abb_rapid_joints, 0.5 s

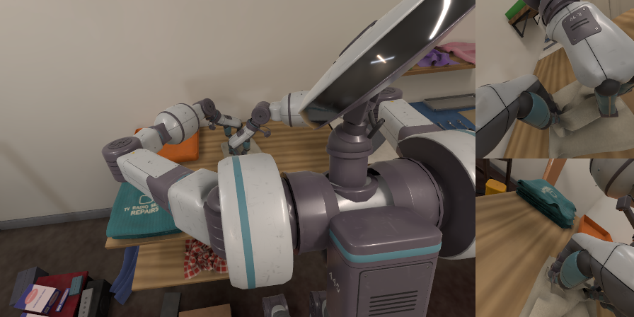R joints 102 21 -96 91 92 -48 -28, 658 161 830, 1 -4 -100, -4 100 -4, 0, tips 17 50 153, 29 56 152, 4 63 154. L joints 96 47 -84 83 108 -50 -50, 787 177 835, 1 -5 -100, -29 96 -5, 0, tips 20 -52 153, 31 -63 155, 5 -61 153. Torso joints 454. Base. Camera -178 213 1660, 71 -3 -71, -11 -99 -6
T_ROB_R: MoveAbsJ [102.0,20.6,-95.8,90.7,92.0,-47.6,-27.8], vmax, fine, tool0;
T_ROB_R: g_MoveTo 0.0;
T_ROB_R: Set_thumb [17.1,50.1,153.1];
T_ROB_R: Set_index [29.5,55.9,152.5];
T_ROB_R: Set_middle [4.2,62.7,153.9];
T_ROB_L: MoveAbsJ [95.8,46.7,-84.3,82.8,107.7,-49.8,-50.4], vmax, fine, tool0;
T_ROB_L: g_MoveTo 0.0;
T_ROB_L: Set_thumb [20.0,-51.5,153.4];
T_ROB_L: Set_index [31.1,-62.9,155.1];
T_ROB_L: Set_middle [4.6,-61.0,153.4];
Set_torso [454.0];
Set_base [0.0,0.0,0.0];

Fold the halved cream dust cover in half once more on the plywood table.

T_ROB_R: MoveAbsJ [102.7,20.6,-95.4,91.2,92.2,-48.3,-27.4], vmax, fine, tool0;
T_ROB_R: Set_thumb [26.4,88.7,134.3];
T_ROB_R: Set_index [28.3,36.0,141.6];
T_ROB_R: Set_middle [6.6,51.0,147.9];
T_ROB_L: MoveAbsJ [97.1,47.0,-85.0,83.1,108.6,-50.4,-50.9], vmax, fine, tool0;
T_ROB_L: Set_thumb [26.1,-90.1,134.4];
T_ROB_L: Set_index [27.4,-35.1,141.4];
T_ROB_L: Set_middle [6.6,-50.8,147.8];
Set_torso [453.1];
Set_base [0.1,0.0,0.0];
